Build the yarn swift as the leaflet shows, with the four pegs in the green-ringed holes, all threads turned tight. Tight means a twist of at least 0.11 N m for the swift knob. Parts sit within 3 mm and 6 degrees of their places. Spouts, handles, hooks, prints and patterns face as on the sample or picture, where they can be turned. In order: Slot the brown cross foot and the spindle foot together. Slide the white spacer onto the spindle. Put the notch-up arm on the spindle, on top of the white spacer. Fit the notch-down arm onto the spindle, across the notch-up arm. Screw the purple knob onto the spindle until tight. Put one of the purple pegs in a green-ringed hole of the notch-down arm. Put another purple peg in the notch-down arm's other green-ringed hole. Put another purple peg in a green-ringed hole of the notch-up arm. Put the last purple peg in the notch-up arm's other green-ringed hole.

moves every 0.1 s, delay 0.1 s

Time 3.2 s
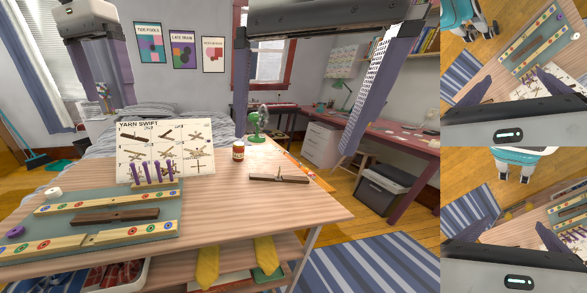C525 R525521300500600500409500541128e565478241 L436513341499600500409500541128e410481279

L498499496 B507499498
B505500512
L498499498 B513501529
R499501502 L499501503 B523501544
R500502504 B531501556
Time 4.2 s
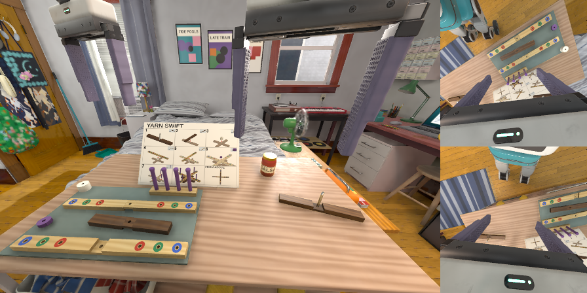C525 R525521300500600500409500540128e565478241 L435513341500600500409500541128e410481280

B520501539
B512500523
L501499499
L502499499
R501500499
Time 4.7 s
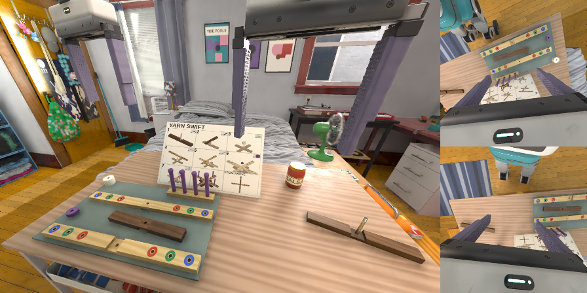C525 R525521300500600500409500540128e565478241 L435513341500600500409500541128e410481279

hold
L500501501
R500500500
hold
hold
hold
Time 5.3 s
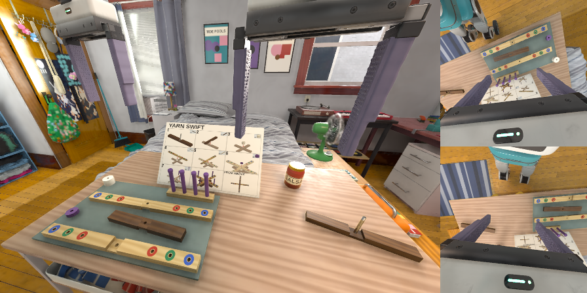C525 R525521300500600500409500540128e565478241 L436513341500600500409500541128e410481280

hold
L497501499500501500500
L490504497500502500500
L482508495499504500500
L476512493499507499500e482507491
L470517491498509498500e477510487
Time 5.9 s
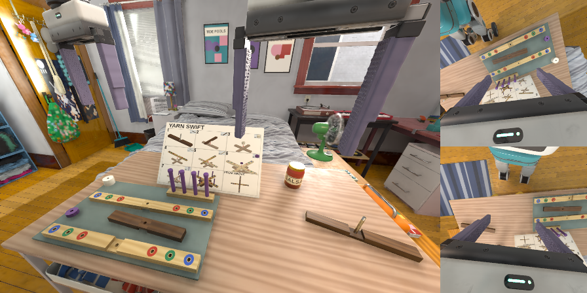C525 R525521300500600500409500540128e565478241 L430516339500600499411500545128e406483279

L467523488497512498500e471515487
L467531486497515498500e468521487
L470538484497519497500e466527487
L475544483496523495500e466532489
L481549484496525494500e468537491
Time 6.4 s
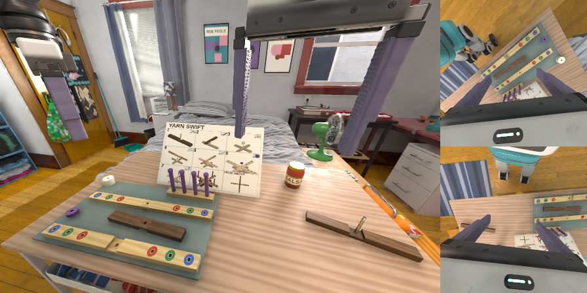C525 R525521300500600500409500540128e565479241 L413533332505600494428508569128e390493271

L487553486497524495500e472541495
L493555490498522496500e476543499
L498556495498519497500e481543504
L504556500499517498500e487543510
L512553503501517499500e492542513
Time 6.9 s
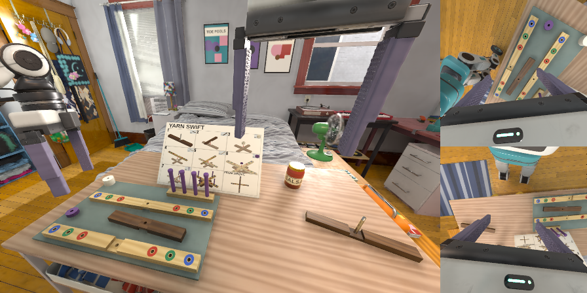C525 R525521300500600500409500540128e565479241 L409563326509599487464516592128e375516269

L520548506502518500500e497538517
L526542507503519501500e501535520
L530536507504519501500e504531522
L532528508505518501500e507526521
L531522508506517501500e509520520
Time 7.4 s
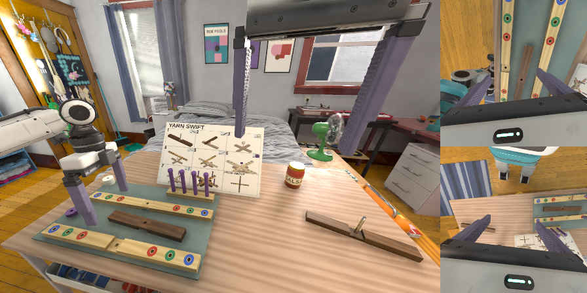C525 R525521300500600500409500540128e565479241 L422586330504599490498511599128e374537279

L528517507506515501500e509516518
Re501500500 L525512506505512501500e509510516
L521509505504510501500e508507513
L516505505504508501500e505505510
L509503502502505500500e503501505
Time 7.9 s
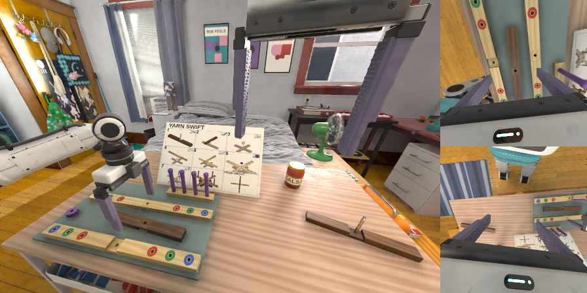C525 R525521300500600500409500540128e565479241 L436594334500600499523501597128e379545288

L504501501
hold
hold
hold
R504504501500498500500 L499503500500500500484
R510508503500495500494 L499508500500500500460
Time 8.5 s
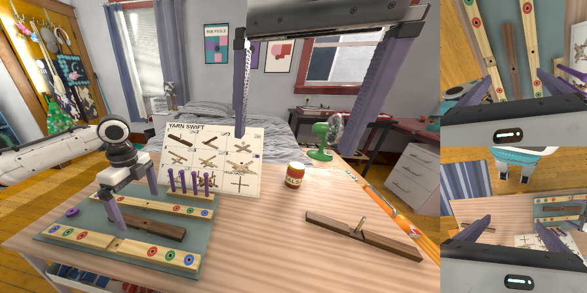C525 R525521300500600500409500540128e565479241 L438595334500600500526500597128e380545290

R516513505500492500500 L500515500500500500460
R521517507500490500488 L500518500500500500460
R528522510500486500500 L500516500500500500460
R534527511500483500490e527511502 L500511500500500500467
R536529512500483500500
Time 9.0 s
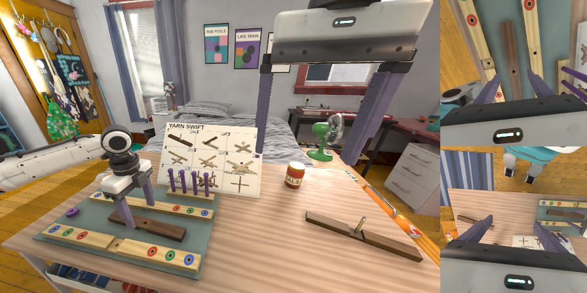C525 R535529303500600500403500524116e575482243 L437602334500600500526500597067e379546289

R536529512500482500494
R537530512500482500500 L500500500
R537530512500482499493
R537529511500482499500e522516502
R536529512500482500494e520516501
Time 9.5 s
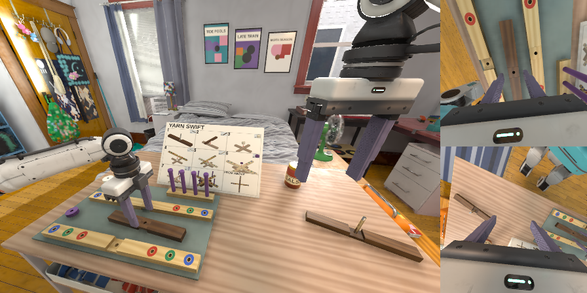C525 R555545310500600500401500490097e590491245 L437603334500600500526500597055e378546288

R536530512501482500500
R537530512501482500493
R537529512500482499500
R536529512500482499494
R536530512500482500500 L500500500
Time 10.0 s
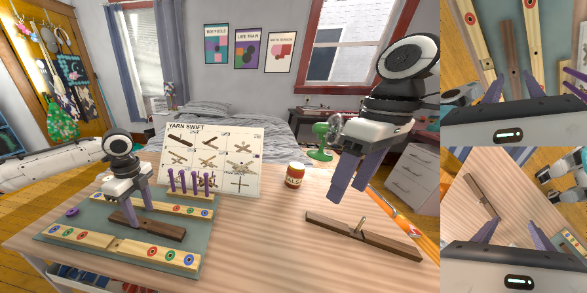C525 R576562317500600500410500456084e601502247 L437603334500600500526500597055e378546288

R537530512501482500493e511519503
R537530512501481499500e508518504
R536529512501481499494e506518506
R535529512500482500500
R535528512500483500496
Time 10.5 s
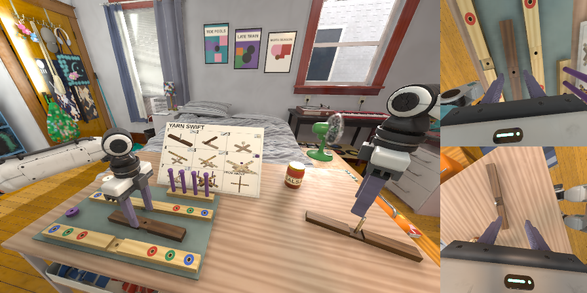C525 R596579323500600500431500428065e606513249 L437603334500600500526500597055e379546288

R530524510501485499500
R523519508501488499500
R516513506500491499500
R511509504500494499500
R506504502
